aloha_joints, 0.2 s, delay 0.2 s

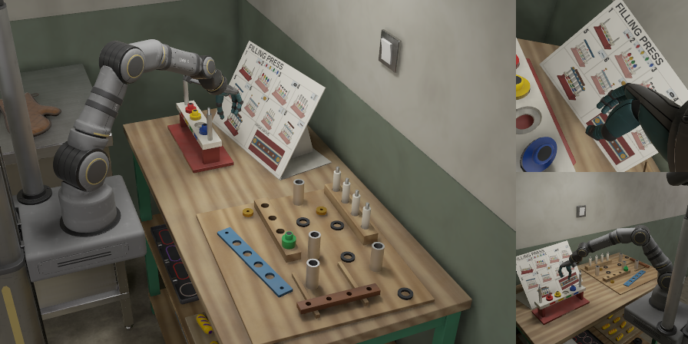R joints -33 31 1 87 -16 25 23, 535 317 144, 0 1 -100, 92 39 1, 34, tips 13 16 104, 18 63 106, 4 62 106. Torso joints 582. Base. Camera -32 -1399 1085, 30 79 -54, 93 -36 0
[-0.571, 0.546, 0.022, 1.514, -0.272, 0.445, 0.403, 0.43, 0.013, 0.016, 0.104, 0.018, 0.063, 0.106, 0.004, 0.062, 0.106, 0.582, 0.000, 0.000, 0.000]

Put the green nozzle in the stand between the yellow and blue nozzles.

[-0.283, 0.427, 0.094, 1.723, -0.169, 0.339, 0.192, 0.43, 0.013, 0.015, 0.104, 0.018, 0.063, 0.105, 0.004, 0.062, 0.105, 0.582, 0.000, 0.000, 0.000]
